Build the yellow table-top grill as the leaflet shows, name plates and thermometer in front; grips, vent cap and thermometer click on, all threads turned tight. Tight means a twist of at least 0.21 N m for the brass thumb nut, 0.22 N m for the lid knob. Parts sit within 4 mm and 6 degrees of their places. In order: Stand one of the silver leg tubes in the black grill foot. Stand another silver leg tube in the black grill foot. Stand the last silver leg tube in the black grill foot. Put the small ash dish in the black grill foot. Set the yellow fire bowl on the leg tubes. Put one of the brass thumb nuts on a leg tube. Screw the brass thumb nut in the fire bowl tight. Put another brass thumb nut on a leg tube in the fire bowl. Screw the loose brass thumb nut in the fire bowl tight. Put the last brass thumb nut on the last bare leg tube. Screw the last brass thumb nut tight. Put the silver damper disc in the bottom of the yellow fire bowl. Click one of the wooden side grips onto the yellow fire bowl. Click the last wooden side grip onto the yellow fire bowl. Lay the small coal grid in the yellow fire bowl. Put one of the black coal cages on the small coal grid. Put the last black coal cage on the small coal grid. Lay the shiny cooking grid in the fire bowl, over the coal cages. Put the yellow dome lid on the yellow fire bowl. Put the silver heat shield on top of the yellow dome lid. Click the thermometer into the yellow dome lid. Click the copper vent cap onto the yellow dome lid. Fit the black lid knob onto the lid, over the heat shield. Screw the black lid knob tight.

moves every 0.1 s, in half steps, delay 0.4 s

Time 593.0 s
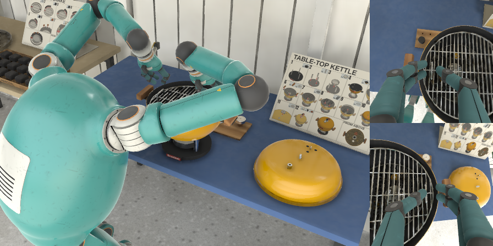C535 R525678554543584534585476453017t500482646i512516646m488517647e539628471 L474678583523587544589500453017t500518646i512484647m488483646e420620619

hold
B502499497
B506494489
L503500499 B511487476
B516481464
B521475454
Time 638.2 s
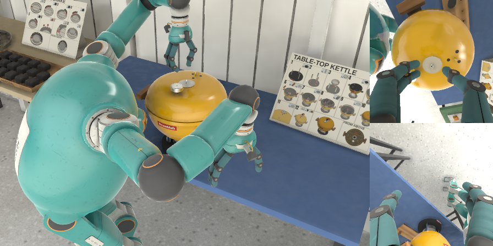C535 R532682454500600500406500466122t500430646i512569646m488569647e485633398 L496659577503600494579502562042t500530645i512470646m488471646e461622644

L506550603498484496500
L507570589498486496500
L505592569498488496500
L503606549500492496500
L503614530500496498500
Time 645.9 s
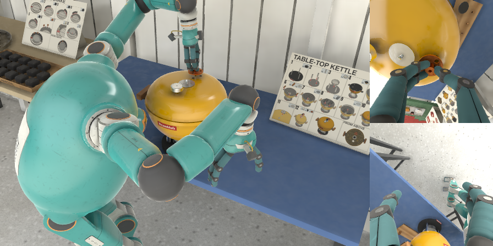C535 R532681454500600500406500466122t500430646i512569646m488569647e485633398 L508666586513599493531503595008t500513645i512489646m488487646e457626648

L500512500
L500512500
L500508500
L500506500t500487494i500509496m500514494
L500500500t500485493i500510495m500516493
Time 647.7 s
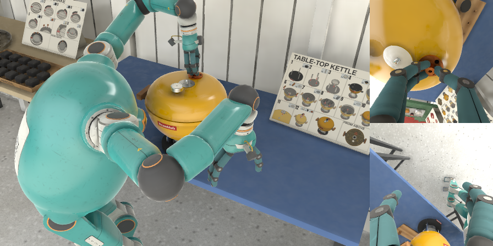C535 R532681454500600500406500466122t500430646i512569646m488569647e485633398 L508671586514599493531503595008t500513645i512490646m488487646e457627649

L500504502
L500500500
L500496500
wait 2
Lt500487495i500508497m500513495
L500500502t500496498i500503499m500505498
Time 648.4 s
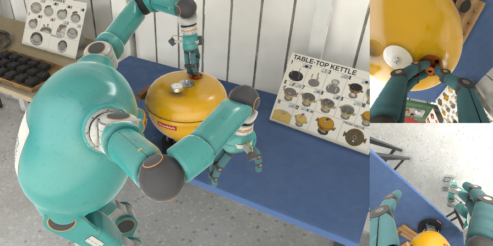C535 R532682454500600500406500466122t500430646i512569646m488569647e485633398 L508671586513599493531503595008t500513645i512490646m488487646e457627649

Lt500501500i500499500m500499500
Lt500502500i500498500m500498500
Lt500503500i500497500m500497500
L500498500t500504500i500496500m500496500
L500486500t500504500i500494500m500496500
L500474500
L500470500m500500499
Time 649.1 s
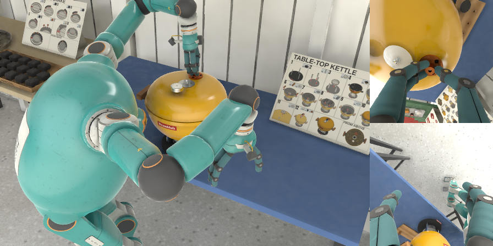C535 R532681454500600500406500466122t500430646i512569646m488569647e485633398 L508670586513599493531503595012t500515646i512488647m488485647e457627649

L500474498i500499500m500501500
L498486498
L500496500
hold
hold
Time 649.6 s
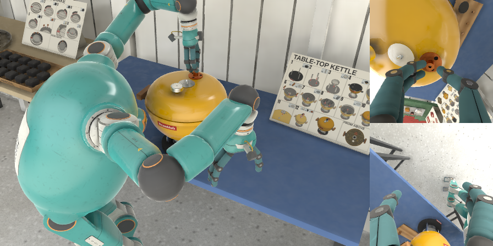C535 R532681454500600500406500466122t500430646i512569646m488569647e485633398 L508666586513599493531503595021t500519646i512482647m488480647e457626649

L488496521502492500500t500504500i500496500m500497500
L474494544504484502500t500512500i500488500m500488500
L459498566503474506500t500520500i500480500m500480500
L449504585503468508500t500518500i500482500m500481500
L444512595501464510500
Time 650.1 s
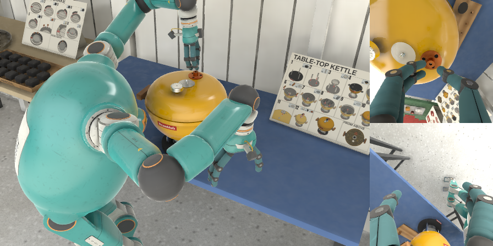C535 R532682454500600500406500466122t500430646i512569646m488569647e485633398 L508664586513599493531503595021t500520646i512481647m488481647e457625648

L442522595501464510500
L447538587503468510500
L452556578503470508500
L464578563501476506500
L473596548499482506500
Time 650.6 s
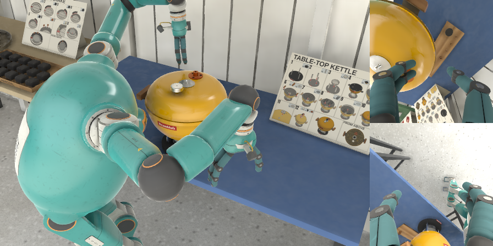C535 R532681454500600500406500466122t500430646i512569646m488569647e485633398 L495665608508600498503502600064t500541646i512461647m488460647e439628656

L481606532500488504500
L486608525500492502500
L490610517500494502500
L493612511
L493604507500496500500
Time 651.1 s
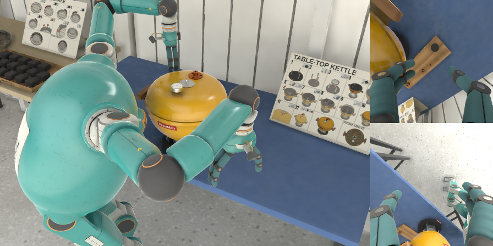C535 R532681454500600500406500466122t500430646i512569646m488569647e485633398 L484685625501600500480501598065t500542646i512460647m488459647e418633659

L495594506
L498572504500498500500
L498546504
L498522502
L500506500
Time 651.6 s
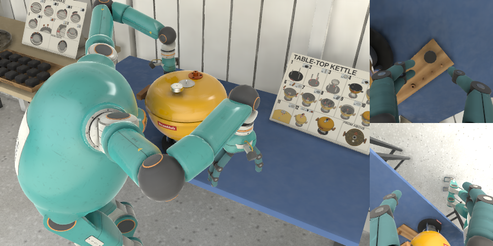C535 R532681454500600500406500466122t500430646i512569646m488569647e485633398 L482715629500600500475500597065t500542646i512460647m488459647e416636660

hold
L500500500
L500502500t500496500i500504500m500504500
L502512496t500495500i500505500m500505500
L503524492t500495500i500505500
L503532494t500495500i500505500m500505500
L502532498t500495500i500505500m500505500
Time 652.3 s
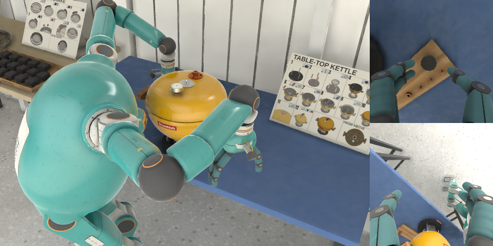C535 R532681454500600500406500466122t500430646i512569646m488569647e485633398 L481724630500600500475500597065t500542646i512460647m488459647e419639661

L500528500t500495500i500505500m500505500
L500522498t500495500i500506500m500506500
L500514500t500494500i500506500m500506500
Lt500494500i500506500m500506500
Lt500494500i500506500m500506500
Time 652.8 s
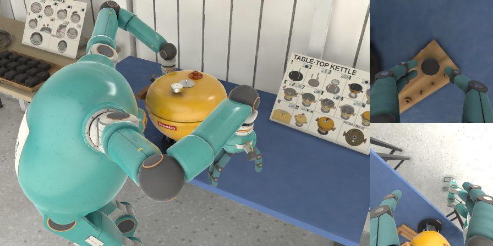C535 R532682454500600500406500466122t500430646i512569646m488569647e485633398 L482730629500600500475500597052t500535646i512466647m488466647e422641661

Lt500494500i500506500m500506500
Lt500497499i500502499m500502499
Lt500492497i500506498m500506498
Lt500487496i500509497m500509497
Lt500486495i500511497m500511497
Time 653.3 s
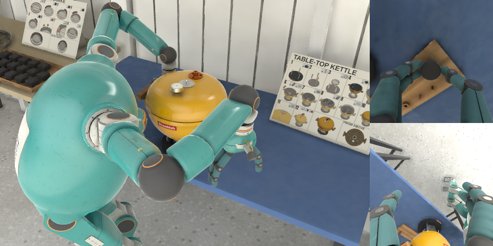C535 R532681454500600500406500466122t500430646i512569646m488569647e485633398 L482734629500600500475500597035t500526646i512475647m488474647e423642662

Li500511497
Lt500486496
Lt500487496m500511497
hold
L500496500
L500482500
L500464500
L498452500
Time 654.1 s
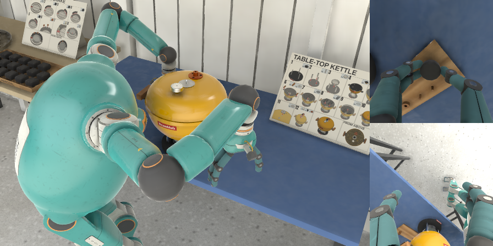C535 R532681454500600500406500466122t500430646i512569646m488569647e485633398 L482734629500600500475500597033t500525645i512475647m488474647e423642662

L500448500
L500440500
L500434500
L500424500
L500414500
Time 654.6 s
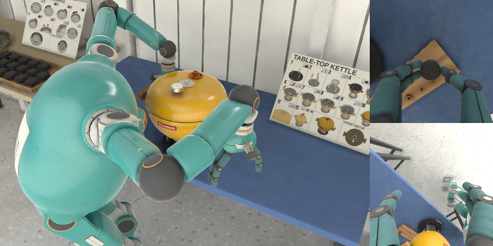C535 R532681454500600500406500466122t500430646i512569646m488569647e485633398 L482727629500600500475500597033t500525645i512475647m488474647e421640661

L502404496
L505396490502504500500
L508392477502508500500
L513392465500512502500
L519396454500516502500
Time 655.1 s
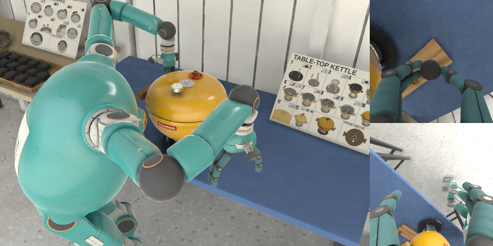C535 R532681454500600500406500466122t500430646i512569646m488569647e485633398 L482704628500600500475500597033t500525645i512475647m488474647e415635659

L522402440500520502500e577484496
L527412426498524502500
L530422417498528502500
L533442407500532502500
L538460397500536502500
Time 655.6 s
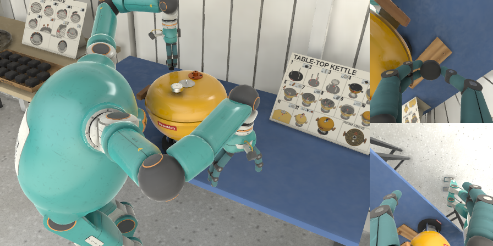C535 R532681454500600500406500466122t500430646i512569646m488569647e485633398 L484678621500600500484500599033t500525645i512475647m488474647e422633659

L541474391498538502500e608474446
L539482389498538502500e593464437
L536488395500536500500e583468434
L533492405500532500500
L525498428498524500500
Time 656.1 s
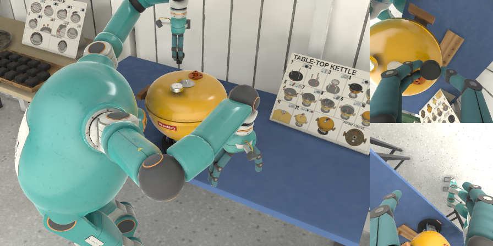C535 R532681454500600499406500466122t500430646i512569646m488569647e485633398 L493659597499600500512500599033t500525645i512475647m488474647e450627652

L517502451498516500500
L508500477498508500500
L503500494
hold
hold
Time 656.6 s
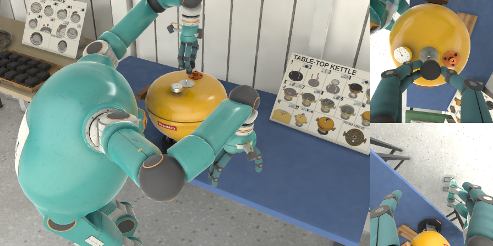C535 R532682454500600500406500466122t500430646i512569646m488569647e485633398 L503656570497600500543501590033t500525645i512475647m488474647e473620635

L491512505
L485522511500500502500
L483526514
L485522511498500502500
L491512505
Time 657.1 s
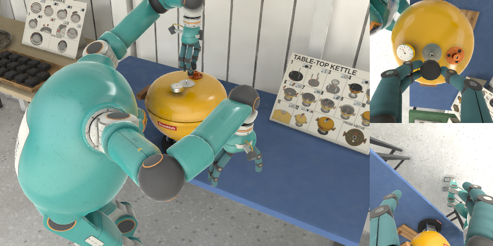C535 R532681454500600500406500466122t500430646i512569646m488569647e485633398 L504656568497600500545502589033t500525645i512475647m488474647e475620632

L498504502
hold
hold
L500502500
L500506500
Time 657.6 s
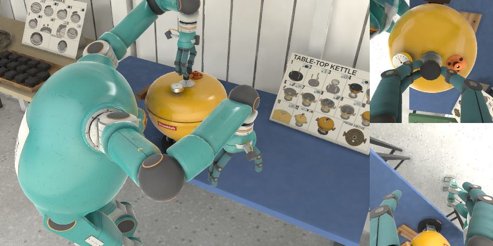C535 R532681454500600500406500466122t500430646i512569646m488569647e485633398 L500661571496600499545503589033t500525645i512475647m488474647e472623637

L500508500
L500510500
L500510500
L500510500
L500510500
L500510500
L500508502
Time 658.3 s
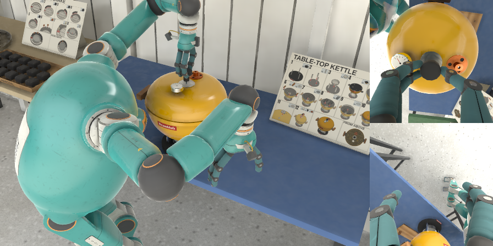C535 R532682454500600500406500466122t500430646i512569646m488569647e485633398 L500663570496600499545503589033t500525645i512475647m488474647e473624637

L500500500
hold
hold
hold
hold
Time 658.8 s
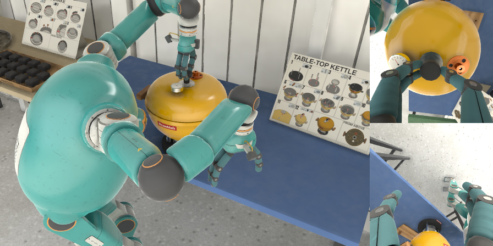C535 R532681454500600500406500466122t500430646i512569646m488569647e485633398 L500665570496600499545503589033t500525645i512475647m488474647e473625637

hold
L500500502500520500500t500487496i500513496m500512497
L500500500498542500500t500486496
L500500500498570500500m500513497
L500500500496592500500e506508499
L500500500496602500500e500502502
L500500500496604498500e500500500
